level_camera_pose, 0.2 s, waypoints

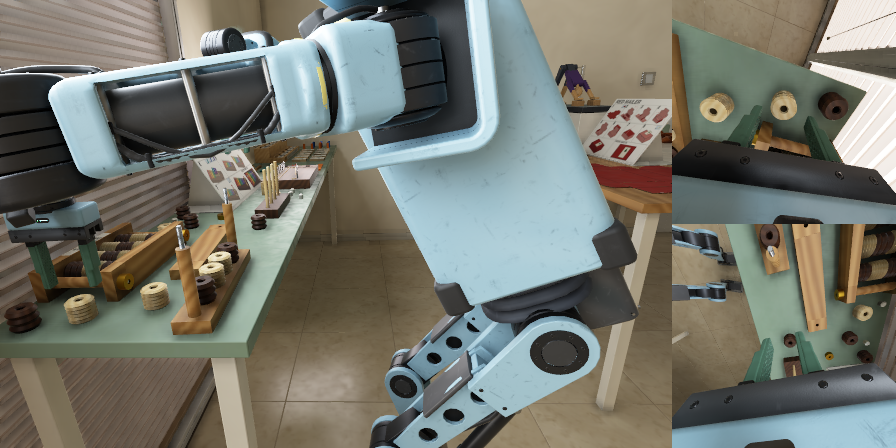R -230 95 863, 0 100 1, -100 0 -1, 32. L -437 255 543, -1 100 0, -100 -1 -4, 60. Base. Camera 1109, -1 32 95, 100 5 0
R442524466500600501400500499032 L391564386499600500400499496060 B500500500

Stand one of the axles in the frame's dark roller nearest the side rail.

R443526480501600501400501498032 L391564386500600500403499525060
